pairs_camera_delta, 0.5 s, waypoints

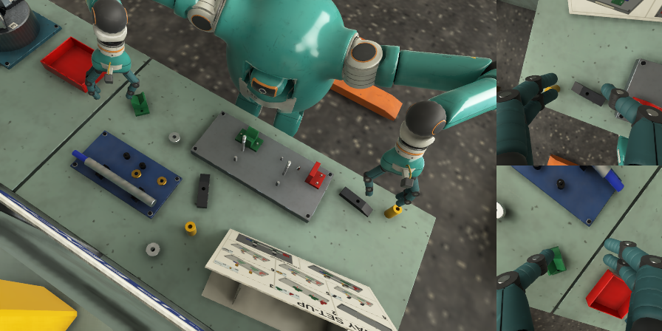R -375 -201 886, -30 55 78, -94 -1 -35, 64, tips 0 -42 145, 12 40 147, -12 40 147. L 346 74 807, -5 72 69, -96 -22 16, 56, tips 0 38 145, 12 -36 146, -12 -36 146. Camera 1766, 9 -42 -90

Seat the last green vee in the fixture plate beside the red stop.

R: position x=+10 y=-4 z=+22 rotation rx=+14.9 ry=-12.8 rz=-27.2 thumb thumb_x=+0 thumb_y=+0 thumb_z=+0 index index_x=+0 index_y=+1 index_z=+0 middle middle_x=+0 middle_y=+1 middle_z=+0 | L: position x=+0 y=+0 z=+0 grip=+1 thumb thumb_x=+0 thumb_y=+0 thumb_z=+0 index index_x=+0 index_y=+0 index_z=+0 middle middle_x=+0 middle_y=+0 middle_z=+0
